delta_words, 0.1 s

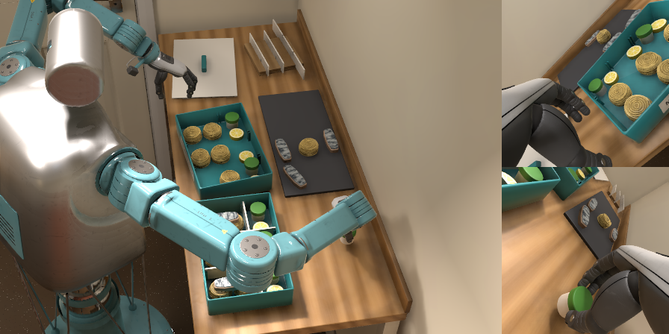R 236 1326 1087, 20 98 3, -16 1 99, 35, tips 15 23 124, 21 72 125, 4 73 125. L -210 1268 1535, 0 100 0, -99 0 -14, 63, tips 15 -8 125, 21 -86 125, 4 -86 125. Base. Camera 1386, 0 71 70, 100 0 0

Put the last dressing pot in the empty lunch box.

R left 39 up 13 away 51 ccw 4 close 15t501509498i500494499m500496499 L right 0 open 1t500500500i500500500m500500500 B500500500
